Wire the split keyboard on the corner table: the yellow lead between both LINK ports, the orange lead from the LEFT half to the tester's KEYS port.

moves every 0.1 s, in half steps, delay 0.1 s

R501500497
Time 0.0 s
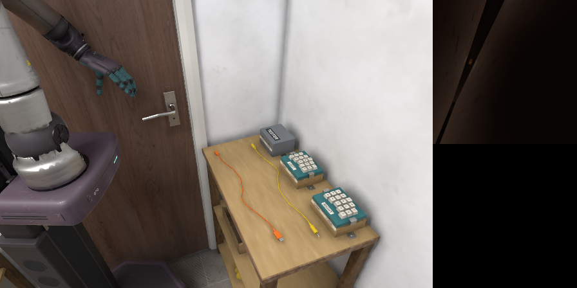C537 R415588444500600500600500492096t515488623i521606624m504606625r487607622l472604602e400488370

B505499500
B517496500
B532492500
B544488500
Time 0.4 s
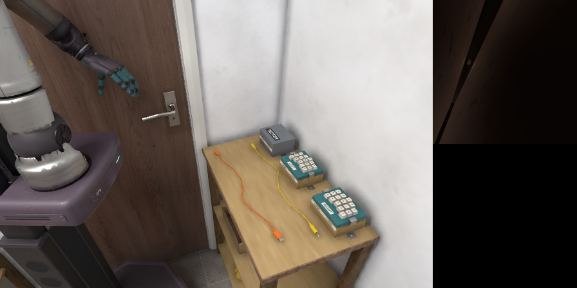C537 R419588443500600500600500493096t515488623i521606624m504606625r487607622l472604602e403488370

B552487500
R501498497 B552487500
B546488500
B534491500
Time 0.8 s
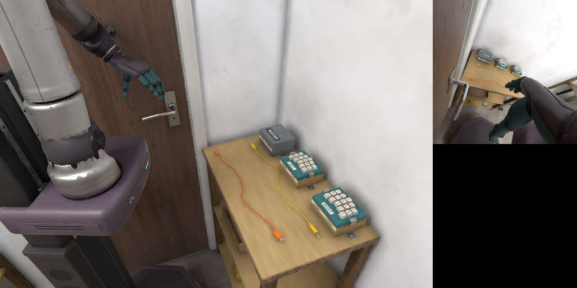C537 R442588436500600500600500492096t515488623i521606624m504606625r487607622l472604602e423488362

B519495500
hold
hold
hold
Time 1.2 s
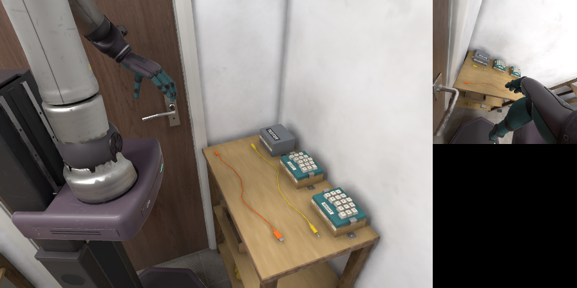C537 R448588433500600500600500492096t515488623i521606624m504606625r487607622l472604602e433488359

hold
hold
hold
hold
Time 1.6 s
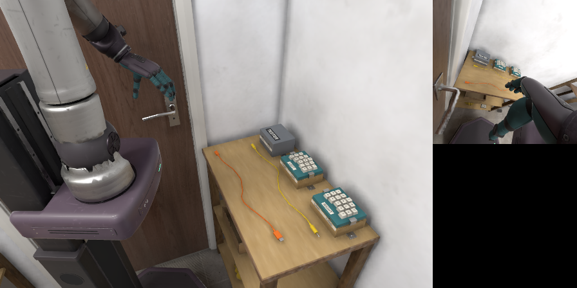C537 R448588433500600500600500492096t515488623i521606624m504606625r487607622l472604602e432488359

hold
Rm500499500
Ri498500500m500485500r500492501l500499501
Ri496500500m500453485r500462496l502480507
Ri495500500m501445465r502437471l505448498
Rm502459453r502447450l507438471
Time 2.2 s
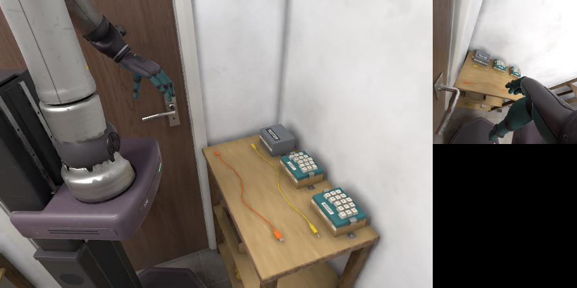C537 R448588433500600500600500492092t515488623i519606624m504585624r487593623l472599605e432488359

Ri498500500m502483465r502474452l505459452
Rm501495483r501496473l502487464
Rl500500483
hold
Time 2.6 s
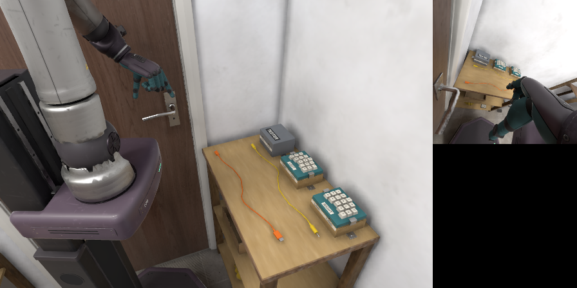C537 R448588433500600500600500492072t515488623i516605624m506544576r490540569l478538565e432488359

R510506493501496502500t500511501i500489501m500500499r500500499l501501497
R527518482501492506500r500500499
R550534470500484513500t500513500i500487500
R570548458500476518500t500510496i499487489l500500499
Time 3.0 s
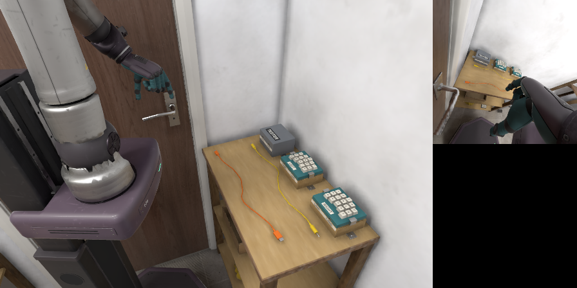C537 R449589433499600500600501494058t515496624i516596625m506544574r490540567l479539560e432488358

R587558450503470519500t500512490i500486484
R597562444505466520500t501512484i501489485
R601564442508464516500t501510486i501497492
R603564441511462512500t500504492i501497497
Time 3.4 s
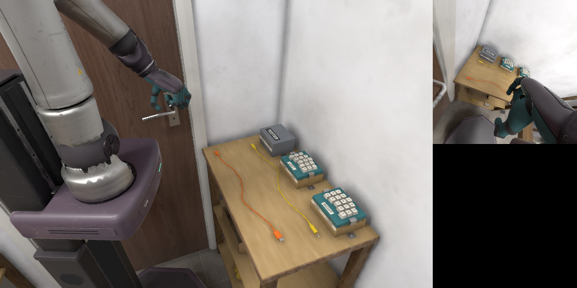C537 R463599425487599500599513511034t516512615i516578610m506544574r490540566l479539560e431488352

R596562442513464507500t499503497i500497499
R586554448513468503500
R578548454511472499500i500499500
R567540459509478495500t500503500i500498500
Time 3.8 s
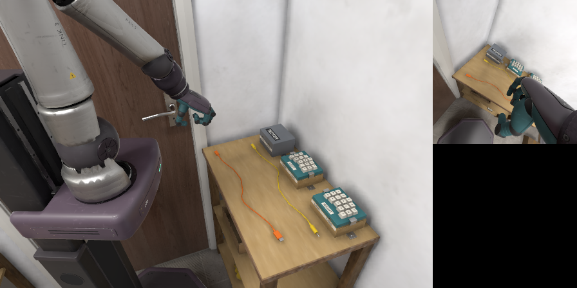C537 R480610416480598502593518533027t516517607i516575607m506544574r490540566l479539560e432488355

R557532467508482494500t501501500i500500501
R550526470507486492500t501501500i500500501
R545524470505488493500i500501500
R544524471505488493500
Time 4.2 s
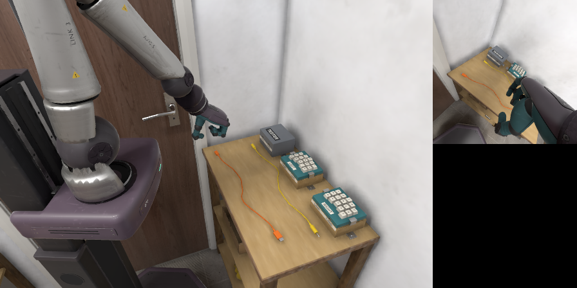C537 R490616411483598505589514545025t516519607i516574608m506544574r490540566l479539560e439489361

R556532465505484488500
R576544455506480481500
R592556447503476476500
R597562444502478472500
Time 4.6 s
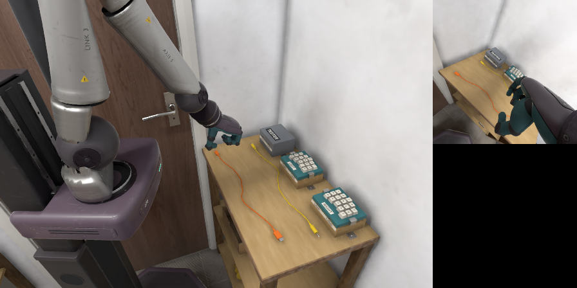C537 R500622405489599506584506553025t516519606i516575608m506544574r490540566l479539559e453491361

R598562441496480471500
R596562442493482468500
R596562442486484469500
R595564443483484471500
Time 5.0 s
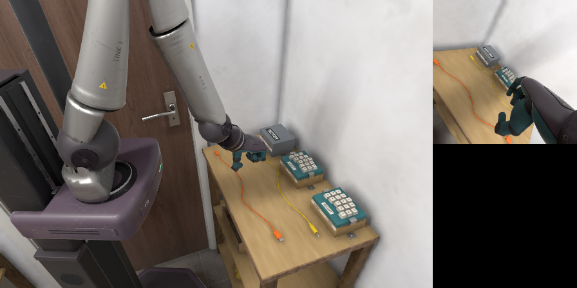C537 R519633396505600505577493564025t516519606i516575608m506544574r490540566l479539559e474499364

R594566446478486471500
R594568446477488471500
R592570447474490475500
R592572447471490479500
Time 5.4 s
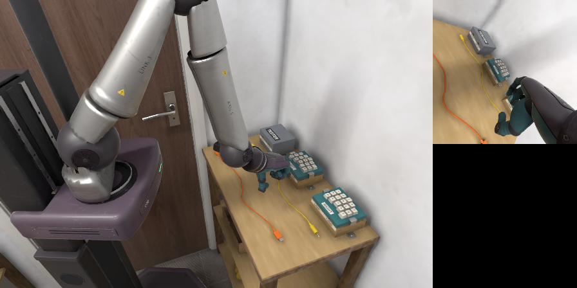C537 R536645386522597494569489571025t516519606i516575608m506544574r490540566l479539559e489511368

R585572450471492483500
R576572455473492487500
R562566464477494489500
R547562474480494492500
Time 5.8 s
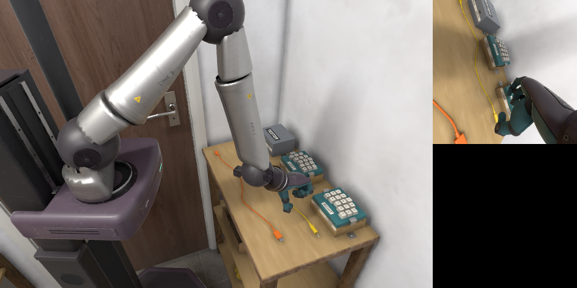C537 R552657377533592480564494577025t516519606i516575608m506544574r490540566l479539559e501525374

R529552483487496496500
R516540487489498496500
R506524495
R501512497
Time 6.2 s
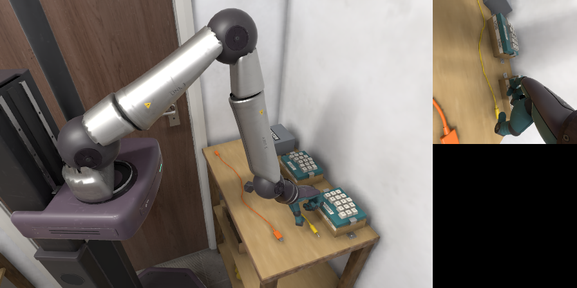C537 R559667373536589472562499579025t516519606i516575608m506544574r490540566l479539559e506536378

hold
hold
hold
hold
R497498499
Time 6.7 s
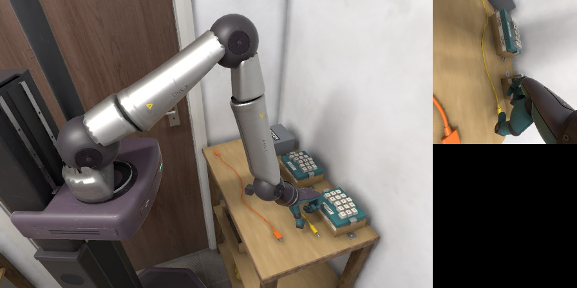C537 R560669373537588471562500579025t516519606i516575608m506544574r490540566l479539559e507538379

hold
R495496498
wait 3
R512508474
R519518454500498500500
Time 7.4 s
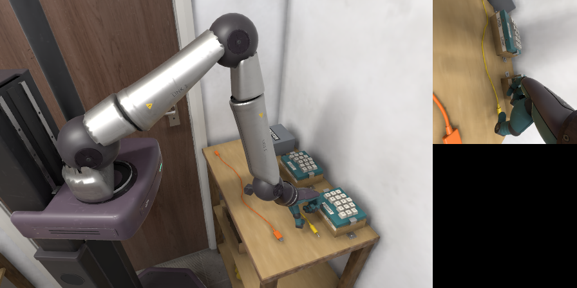C537 R559669373537588471562500579025t516519606i516575608m506544574r490540566l479539559e506537379

R519526454
R510528475
R501528493
R496524497
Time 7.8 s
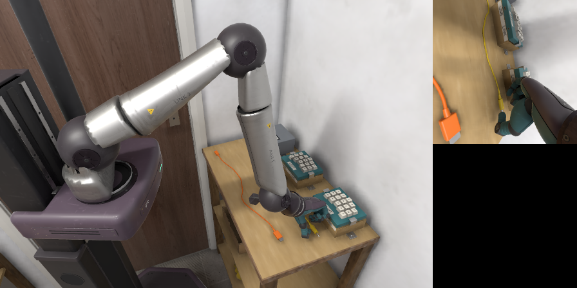C537 R562673367537588471561500579025t516519606i516575608m506544574r490540566l479539559e510541374

R490516494500504500500
R484506490500510500500
R477500489500512500500
R474498488500514500500
